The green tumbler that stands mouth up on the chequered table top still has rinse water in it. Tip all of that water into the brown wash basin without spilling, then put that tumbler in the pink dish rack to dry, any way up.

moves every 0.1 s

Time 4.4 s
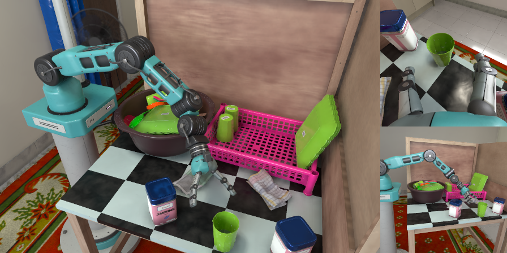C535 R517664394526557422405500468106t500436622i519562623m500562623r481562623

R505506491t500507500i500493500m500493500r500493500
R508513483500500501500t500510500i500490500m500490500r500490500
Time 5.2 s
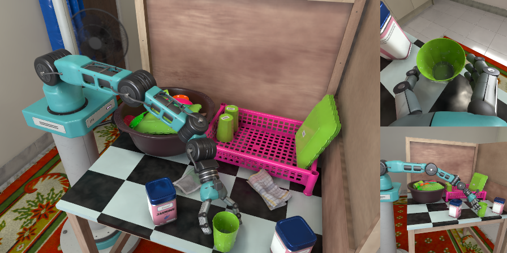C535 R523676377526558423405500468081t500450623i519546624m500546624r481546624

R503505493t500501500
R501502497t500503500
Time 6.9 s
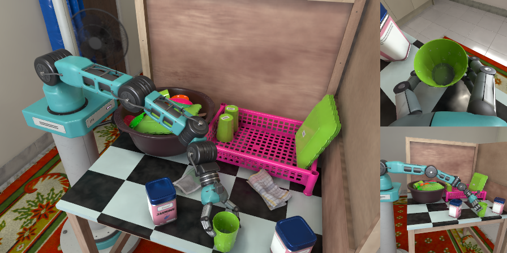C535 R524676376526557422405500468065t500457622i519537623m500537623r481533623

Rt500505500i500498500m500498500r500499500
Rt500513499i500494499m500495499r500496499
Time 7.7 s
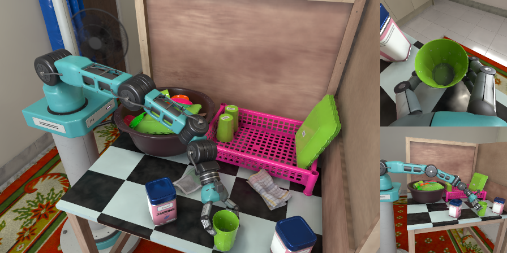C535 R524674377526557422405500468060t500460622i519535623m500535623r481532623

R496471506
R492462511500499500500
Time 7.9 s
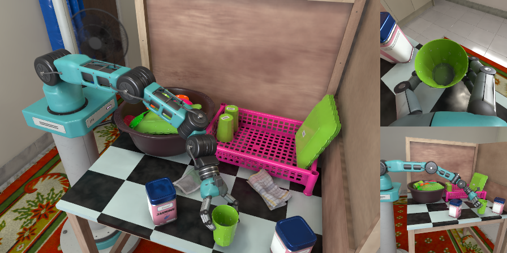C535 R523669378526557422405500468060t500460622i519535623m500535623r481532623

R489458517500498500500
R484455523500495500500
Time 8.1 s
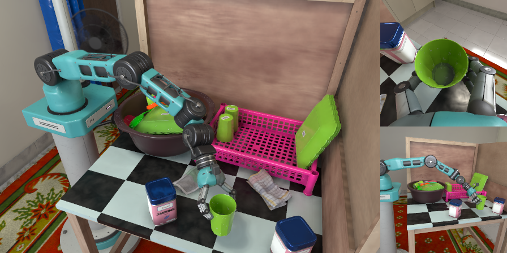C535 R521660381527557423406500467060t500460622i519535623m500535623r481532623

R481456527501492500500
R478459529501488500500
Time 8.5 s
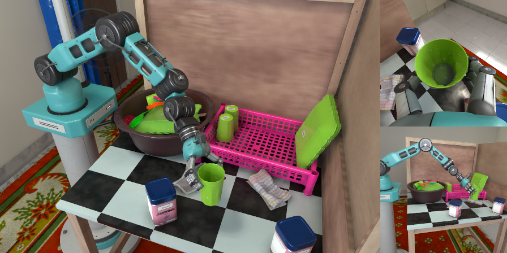C535 R512642393540557428413500451060t500460622i519535623m500535623r481532623

R475471531500481500500
R475475531501479500500
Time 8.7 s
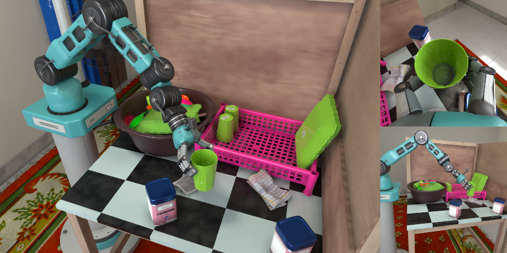C535 R507636400549557434420500440060t500460622i519535623m500535623r481532623

R476478531501478501500
R477480529501477501500
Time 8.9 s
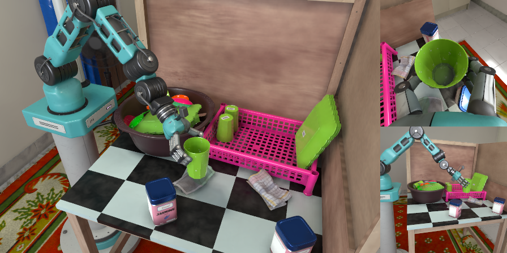C535 R502631407559557443431499428060t500460622i519535623m500535623r481532623

R477482529501477500500
R477485528501477500500
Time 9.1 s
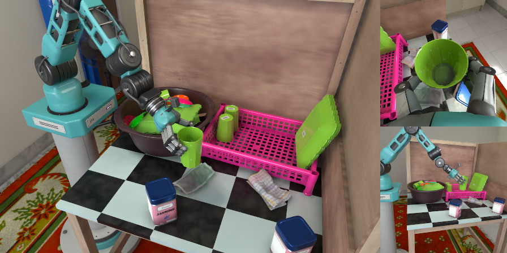C535 R497627413568558454444500417060t500460622i519535623m500535623r481532623

R478486528500476500500
R479488528500475501500
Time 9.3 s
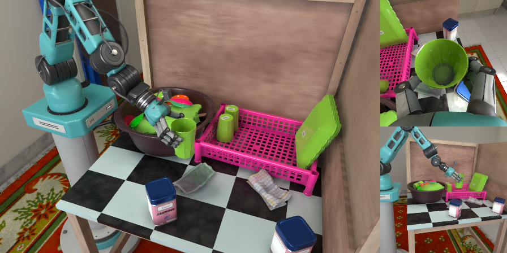C535 R493624420574557466458500409060t500460622i519535623m500535623r481532623

R479489528499475502500
R479491528499475502500
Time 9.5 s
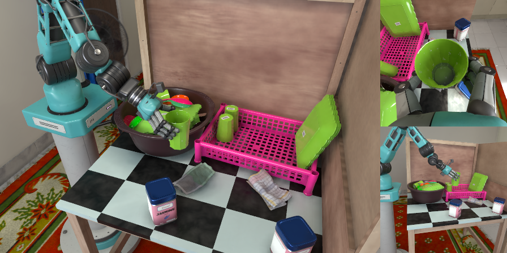C535 R488621426579558479475498403060t500460622i519535623m500535623r481532623

R479492527499476503500
R479493527498476503500
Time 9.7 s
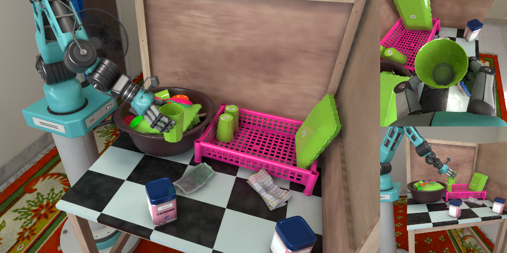C535 R484619432580559492492497400060t500460622i519535623m500535623r481532623

R479494528498475504500
R479495528498475505500
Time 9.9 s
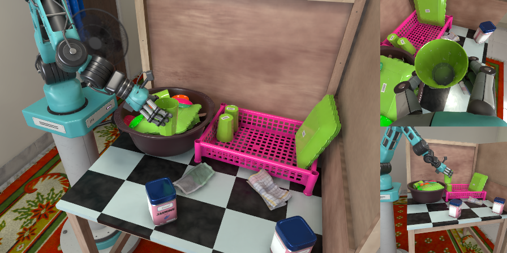C535 R479618439579561505510495401060t500460622i519535623m500535623r481532623

R479496529498476505500
R479498529499476505500
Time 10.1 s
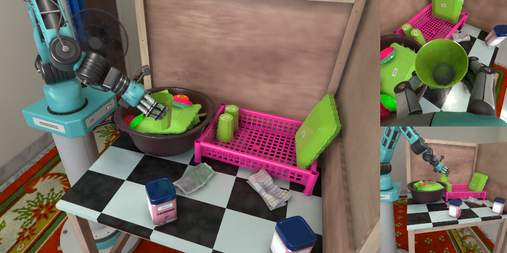C535 R475617445575564517527494404060t500460622i519535623m500535623r481532623

R479498530499476506500
R479499530498477507500
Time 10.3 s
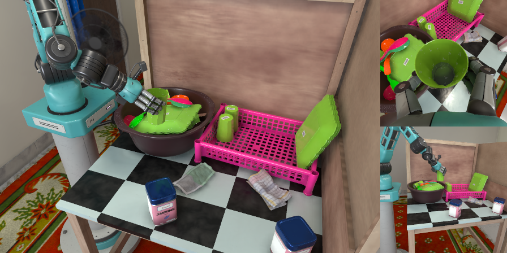C535 R470617452568567529544495410060t500460622i519535623m500535623r481532623

R479500532498478507500
R478502533498478508500
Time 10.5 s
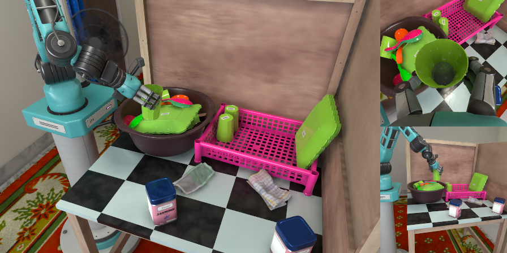C535 R465617459559571538558496419060t500460622i519535623m500535623r481532623

R477503534498478509500
R476505535498479509500
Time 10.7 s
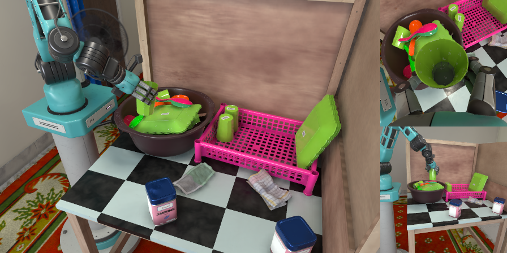C535 R460617466548575545570498429060t500460622i519535623m500535623r481532623

R476506537498481510500
R475508539498482510500
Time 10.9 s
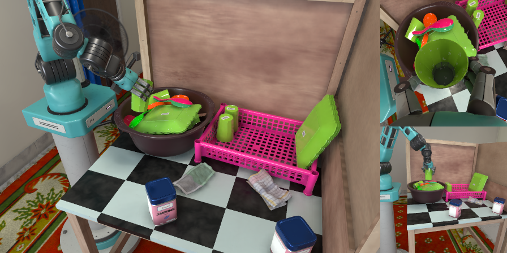C535 R455619474535579550580503440060t500460622i519535623m500535623r481532623

R474510539497484511500
R474512539496487511500
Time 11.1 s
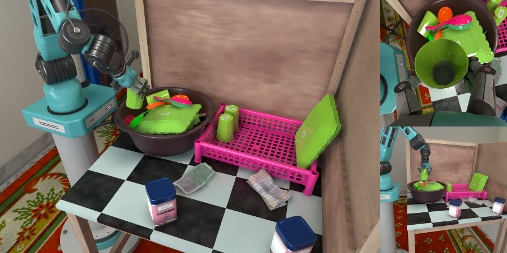C535 R449621482523582552586508450060t500460622i519535623m500535623r481532623

R474513538496490510500
R477513533496493508500
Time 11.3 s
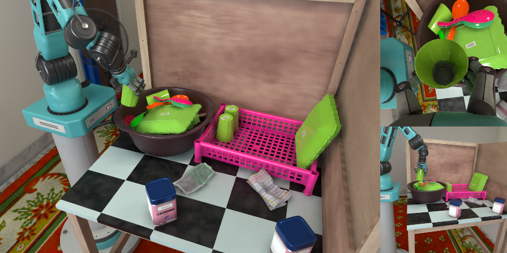C535 R443624490513585551589513456060t500460622i519535623m500535623r481532623

R482511526496496506500
R488508518497498504500
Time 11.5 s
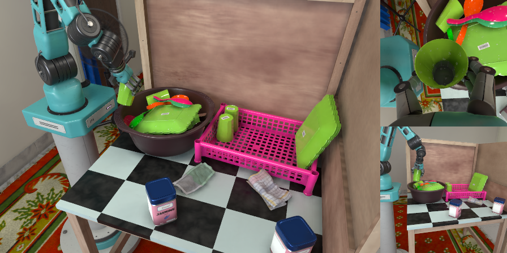C535 R439626496508587549590516458060t500460622i519535623m500535623r481532623

R492505511498499503500
R496503506
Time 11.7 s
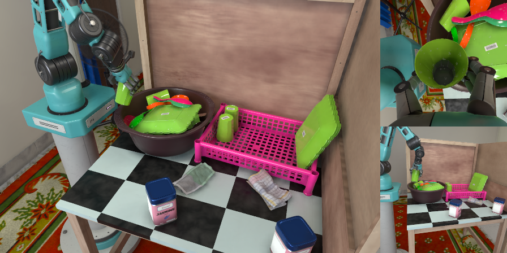C535 R437628499505588548590517459060t500460622i519535623m500535623r481532623

R499501502
hold
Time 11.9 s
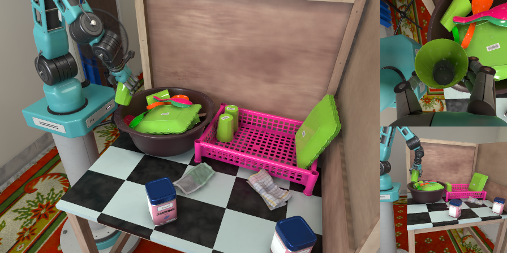C535 R437628499505588547590517459060t500460622i519535623m500535623r481532623

hold
R498502501497500503500
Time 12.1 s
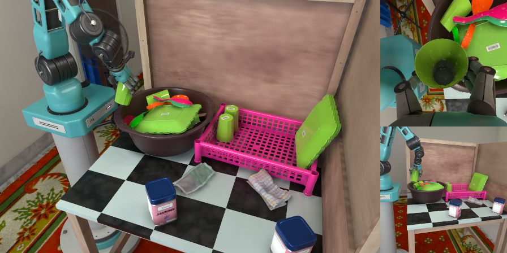C535 R437628499505588547590517459060t500460622i519535623m500535623r481532623

R495505502493500506500
R491508504489500509500
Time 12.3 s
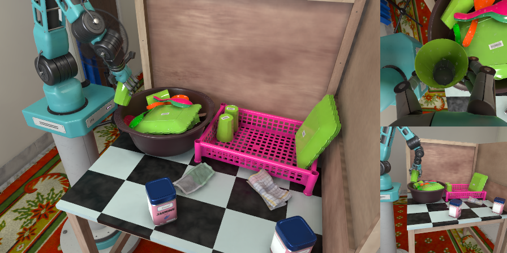C535 R436629500501590543589519458060t500460622i519535623m500535623r481532623

R488511505487500512500
R488512507486500513500
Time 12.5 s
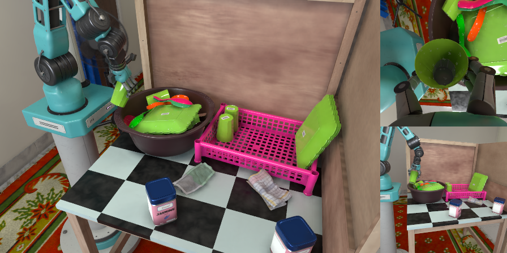C535 R433631501493594535587522456060t500460622i519535623m500535623r481532623

R489511507485500513500
R492510506485500512500
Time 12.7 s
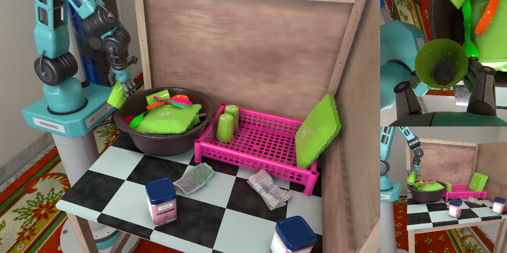C535 R431634502484596525585526453060t500460622i519535623m500535623r481532623

R495509505486500512500
R498508503489500511500
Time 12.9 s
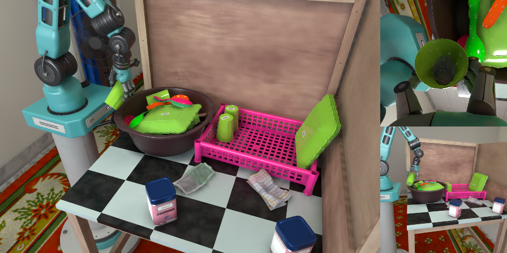C535 R430636503476596515582528451060t500460622i519535623m500535623r481532623

R500507502491500509500
R501506501492500507500
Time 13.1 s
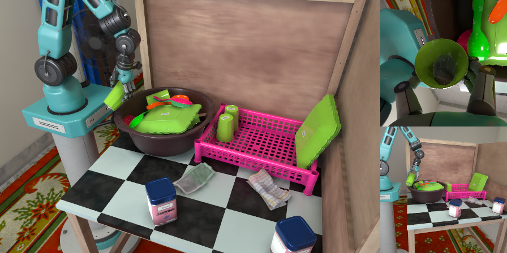C535 R429638503469595508580530449060t500460622i519535623m500535623r481532623

R501504502493500505500
R501503501495500504500
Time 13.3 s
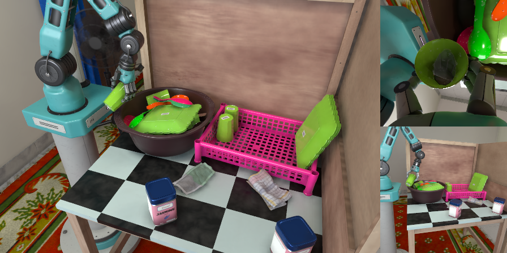C535 R430638503466594503579531447060t500460622i519535623m500535623r481532623

R500503501496500504500
R501503501496500504500
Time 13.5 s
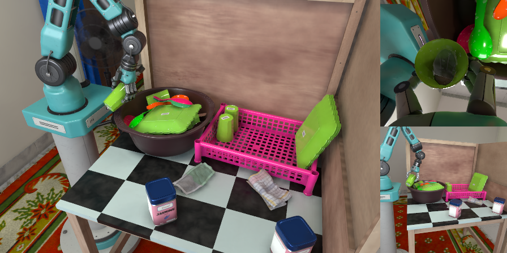C535 R430639503463593501578531446060t500460622i519535623m500535623r481532623

R501503501496500504500
R501503501496500504500
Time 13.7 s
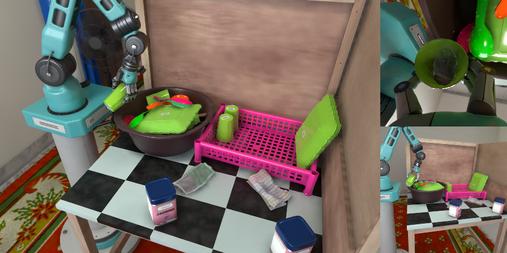C535 R430640504460592498577532445060t500460622i519535623m500535623r481532623

R501502501495500504500
R501502501495500504500
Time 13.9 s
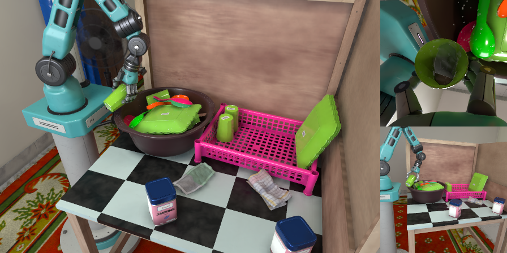C535 R430640504458590495576532444060t500460622i519535623m500535623r481532623

R501502502496500504500
R501502501496500504500
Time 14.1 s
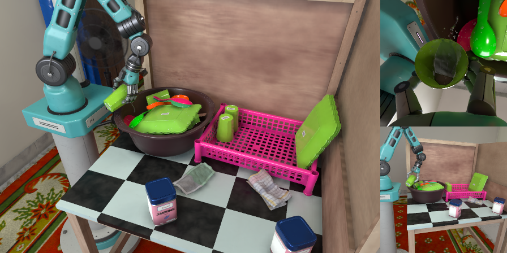C535 R430641504455589492575533443060t500460622i519535623m500535623r481532623

R501502501496500504500
R501502501495500504500
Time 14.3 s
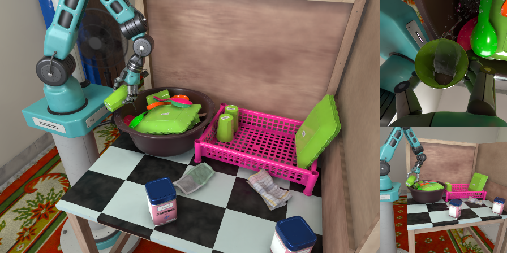C535 R430641504452587489574533442060t500460622i519535623m500535623r481532623

R502501502495500504500
R501501502496500504500
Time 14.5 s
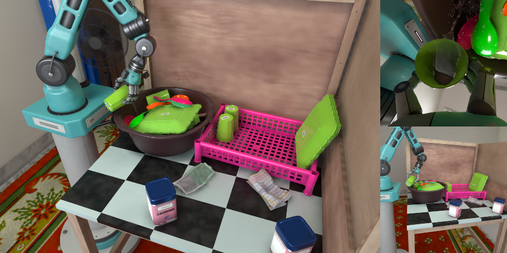C535 R431641504450585486573533440060t500460622i519535623m500535623r481532623

R501501502496500504500
R502501501495500504500
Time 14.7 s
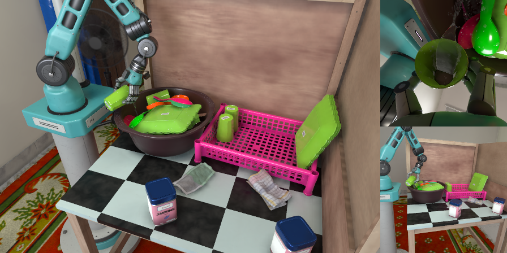C535 R431641505447583484572534439060t500460622i519535623m500535623r481532623

R502500501495500504500
R501500501496500504500
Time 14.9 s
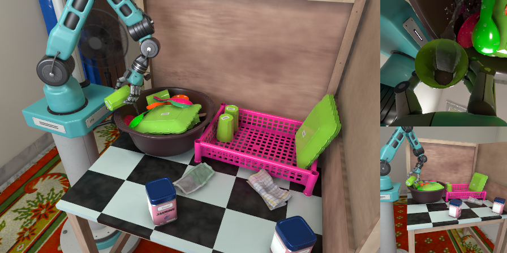C535 R431641505445581481571533438060t500460622i519535623m500535623r481532623

R501500502496500504500
R502500502495500504500
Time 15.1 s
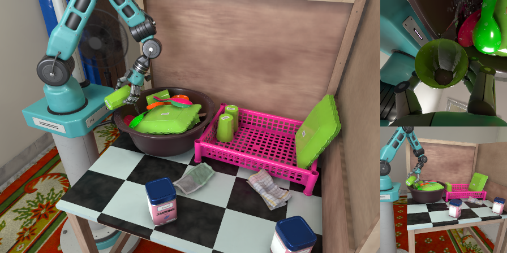C535 R431641505442579478570534437060t500460622i519535623m500535623r481532623

R502500502495500505500
R502500501495500505500
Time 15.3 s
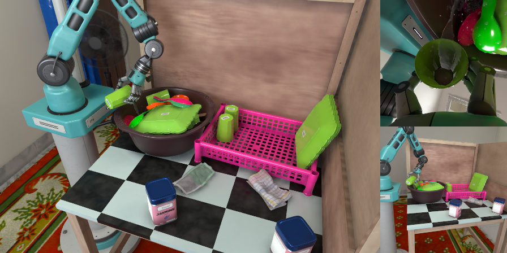C535 R432641506440576476569534436060t500460622i519535623m500535623r481532623

R501499502494500505500
R502499503493500506500
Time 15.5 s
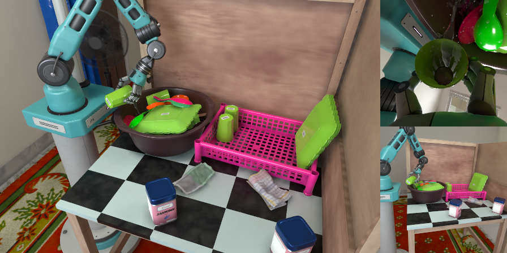C535 R432641506437573473568534434060t500460622i519535623m500535623r481532623

R503499503493500507500
R503499503493500507500
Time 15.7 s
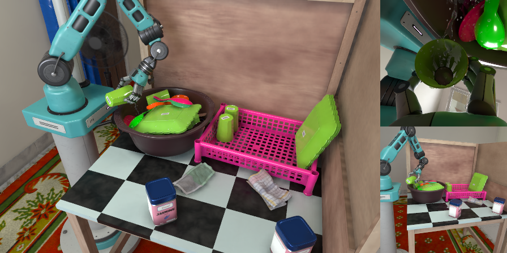C535 R433641507433568469566534433060t500460622i519535623m500535623r481532623

R502499503492499507500
R503499503493499506500
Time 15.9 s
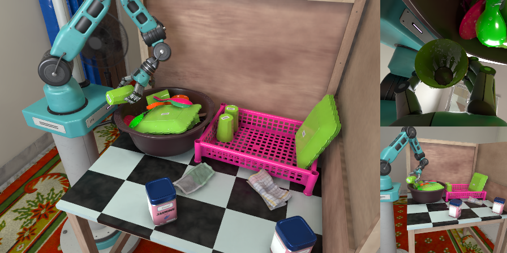C535 R433640507430563465564533431060t500460622i519535623m500535623r481532623

R502499502494500505500
R501499501496500504500
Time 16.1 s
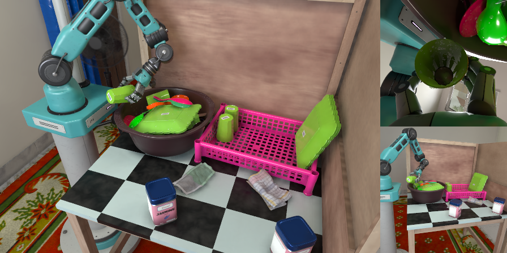C535 R433640508428558462563532430060t500460622i519535623m500535623r481532623

R501500501497500502500
hold
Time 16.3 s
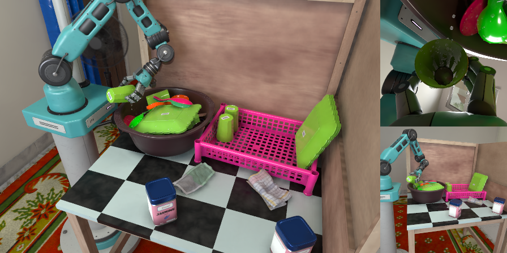C535 R434640508427556461563532429060t500460622i519535623m500535623r481532623

R500500500499500501500
hold
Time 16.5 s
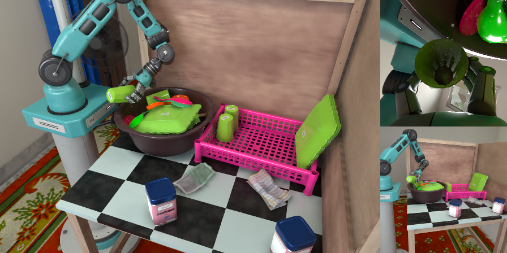C535 R434640508427556461562532429060t500460622i519535623m500535623r481532623

hold
hold
